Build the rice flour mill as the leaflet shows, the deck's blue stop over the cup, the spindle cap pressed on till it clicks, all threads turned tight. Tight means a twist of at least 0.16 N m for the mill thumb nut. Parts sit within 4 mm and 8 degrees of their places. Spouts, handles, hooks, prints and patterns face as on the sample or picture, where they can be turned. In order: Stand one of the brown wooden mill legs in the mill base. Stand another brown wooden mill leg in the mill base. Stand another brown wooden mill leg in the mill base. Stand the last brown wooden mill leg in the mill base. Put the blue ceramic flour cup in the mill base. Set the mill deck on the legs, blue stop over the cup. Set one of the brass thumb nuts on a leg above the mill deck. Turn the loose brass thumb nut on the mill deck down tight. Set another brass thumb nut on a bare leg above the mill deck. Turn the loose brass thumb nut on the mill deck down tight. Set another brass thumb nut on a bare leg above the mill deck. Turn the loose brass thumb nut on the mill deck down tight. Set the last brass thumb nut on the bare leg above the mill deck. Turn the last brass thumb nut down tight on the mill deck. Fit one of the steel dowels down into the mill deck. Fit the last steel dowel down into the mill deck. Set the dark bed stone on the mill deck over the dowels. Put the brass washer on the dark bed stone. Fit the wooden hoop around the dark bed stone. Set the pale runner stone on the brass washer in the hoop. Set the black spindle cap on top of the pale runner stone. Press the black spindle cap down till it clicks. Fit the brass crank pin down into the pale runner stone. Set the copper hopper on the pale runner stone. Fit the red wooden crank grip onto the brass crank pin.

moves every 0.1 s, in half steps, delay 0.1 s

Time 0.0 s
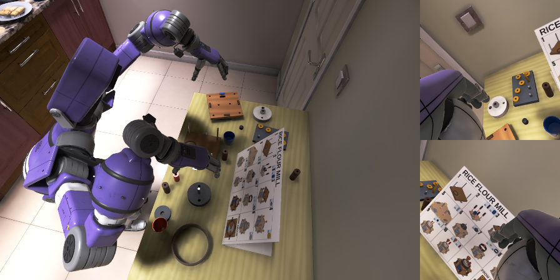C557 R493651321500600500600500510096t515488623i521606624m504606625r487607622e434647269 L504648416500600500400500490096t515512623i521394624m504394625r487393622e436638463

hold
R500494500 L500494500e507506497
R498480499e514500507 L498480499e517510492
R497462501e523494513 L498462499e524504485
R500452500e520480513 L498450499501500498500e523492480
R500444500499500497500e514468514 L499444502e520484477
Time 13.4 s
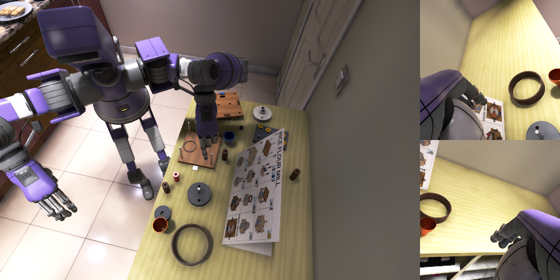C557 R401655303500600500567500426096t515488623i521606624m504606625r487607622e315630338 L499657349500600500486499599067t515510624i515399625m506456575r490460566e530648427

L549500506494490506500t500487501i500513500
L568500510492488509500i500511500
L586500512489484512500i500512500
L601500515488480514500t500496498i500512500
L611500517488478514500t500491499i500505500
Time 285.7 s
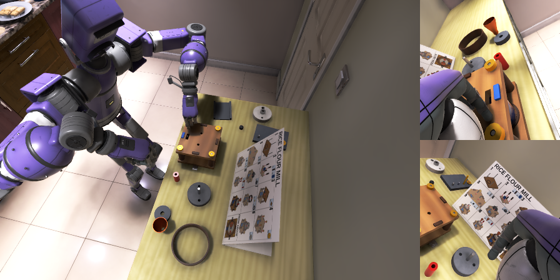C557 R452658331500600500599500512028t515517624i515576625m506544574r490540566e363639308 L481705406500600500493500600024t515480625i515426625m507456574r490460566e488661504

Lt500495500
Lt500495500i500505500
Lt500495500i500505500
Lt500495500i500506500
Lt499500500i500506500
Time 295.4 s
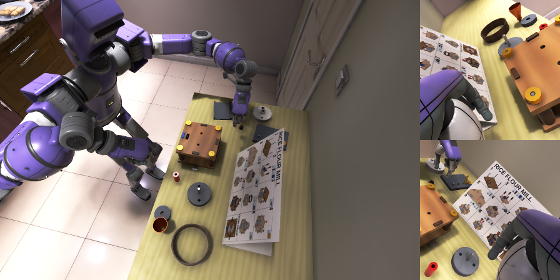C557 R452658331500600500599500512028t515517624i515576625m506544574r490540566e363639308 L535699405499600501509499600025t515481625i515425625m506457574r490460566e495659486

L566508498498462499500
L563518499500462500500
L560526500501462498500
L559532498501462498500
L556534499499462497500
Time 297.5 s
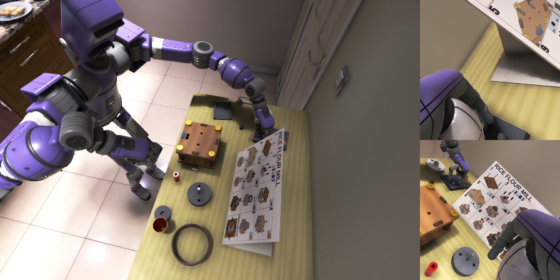C557 R452658331500600500599500512028t515517624i515576625m506544574r490540566e363639308 L564722402500600501442500581010t515470624i516435625m506457574r490460565e496665470

L502518501t500503501i499498501m500500501r500500501
hold
hold
Lt500502500
hold
Lt500495500i500504500
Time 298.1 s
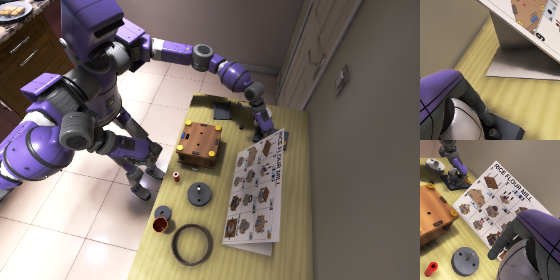C557 R452658331500600500599500512028t515517624i515576625m506544574r490540566e363639308 L565725402500600501442500581013t515473625i515433626m506457574r490460567e496666469

Lt500494500i500506500
Lt500494500i501506500
Lt500494500i501506500
Lt500495500i501506500
Lt500495500i501506500
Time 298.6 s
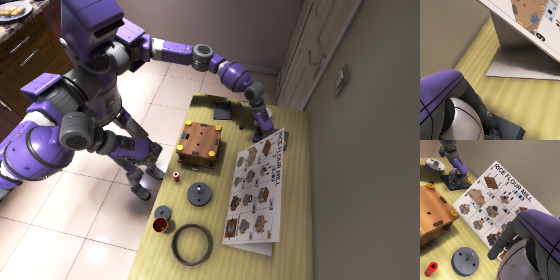C557 R452658331500600500599500512028t515517624i515576625m506544574r490540566e363639308 L565725402500600501442500581001t515465625i516441626m506457574r490460567e496666469

Lt500498499i500503499
Lt500494497i500506497m500500499r500500499
Lt501489496i502511496m500500497r500500497
Lt501486495i502513495
Lm500500497r500500497
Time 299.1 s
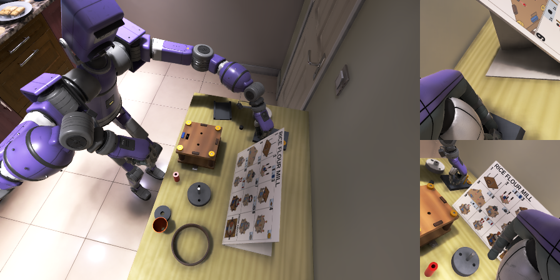C557 R452658331500600500599500512028t515517624i515576625m506544574r490540566e363639308 L565725402500600501442500581000t515463624i516444625m506456572r490460564e496666469

Lm500500497r500500497
Lm500500497r500500497
Lm500500497r500500497
hold
L498498499m500500497r500499497
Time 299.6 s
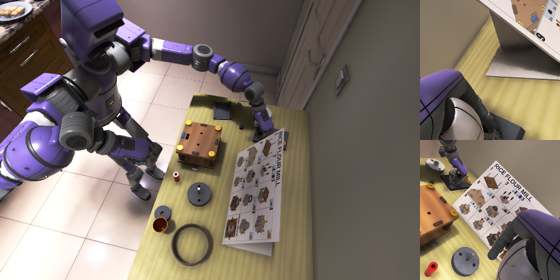C557 R452658331500600500599500512028t515517624i515576625m506544574r490540566e363639308 L565725402500600501442500581000t515463624i516444625m506456568r490460560e496666469

L497488501
L497472501m500500497r500499498
L493454500
L484440499m500499498r500499499
L466424497
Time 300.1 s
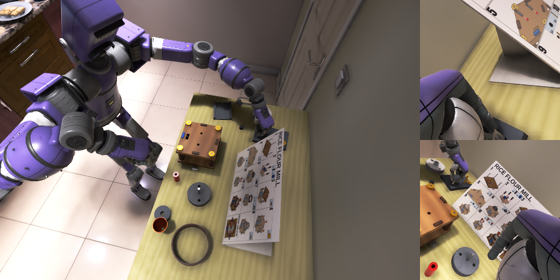C557 R452658331500600500599500512028t515517624i515576625m506544574r490540566e363639308 L563716402501600500442500581000t515463624i516444625m506456564r490458557e496662473

L448418494e499456548
L440416493e496456545
L432420493e495458540
L420438490e492468540
L408466489e492480538
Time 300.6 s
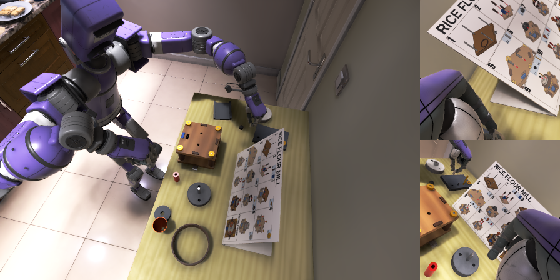C557 R452658331500600500599500512028t515517624i515576625m506544574r490540566e363639308 L546696400501600500442500581000t515463624i516444625m506455564r490458556e495652485

L401482489e492488533
L397494489e493492529
L395502488e493496524
L395498488
L395500488
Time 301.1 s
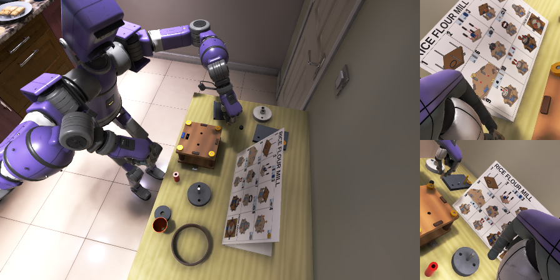C557 R452658331500600500599500512028t515517624i515576625m506544574r490540566e363639308 L522693398501600500442500581000t515463624i516444625m506455564r490458556e494650491

L398502487
L413508490
L427514490
L452520492
L476522496
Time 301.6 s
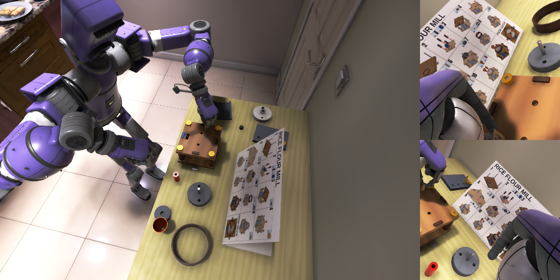C557 R452658331500600500599500512028t515517624i515576625m506544574r490540566e363639308 L498696395501600500442500581000t515463624i516444625m506455564r490458556e494651490

L491516499e501500503
hold
L500500500
hold
L500502500498500499500
L493510496495500497500
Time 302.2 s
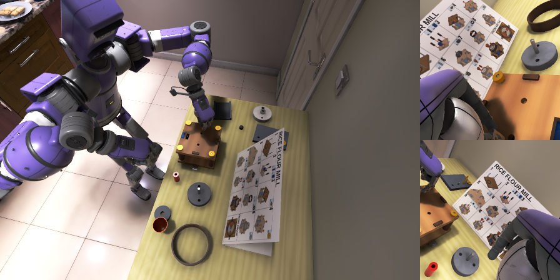C557 R452658331500600500599500512028t515517624i515576625m506544574r490540566e363639308 L497698395500600500442500581000t515463624i516444625m506455564r490458556e494651490

L488520492492500494500
L490518493
L497510498
L498506499
L500506500
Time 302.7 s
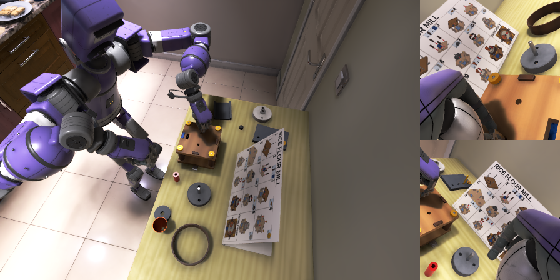C557 R452658331500600500599500512028t515517624i515576625m506544574r490540566e363639308 L495701393503600496442505581000t515463624i516444625m506455564r490458556e494654490

L500506500
L500506500
hold
hold
hold
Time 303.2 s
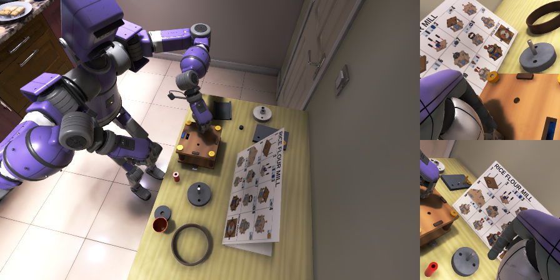C557 R452658331500600500599500512028t515517624i515576625m506544574r490540566e363639308 L495702393503600496442505581000t515463624i516444625m506455564r490458556e494654490

L502502501
L503502502
hold
L499502502
L497502501
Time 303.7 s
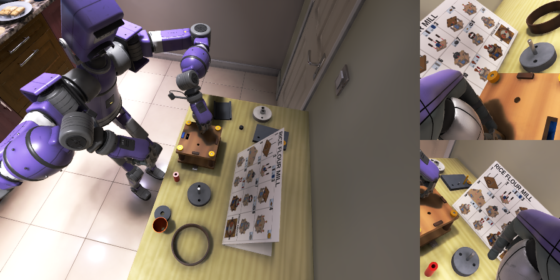C557 R452658331500600500599500512028t515517624i515576625m506544574r490540566e363639308 L496702394503600496442505581000t515463624i516444625m506455564r490458556e494654490

hold
L499502497
hold
hold
L502502501
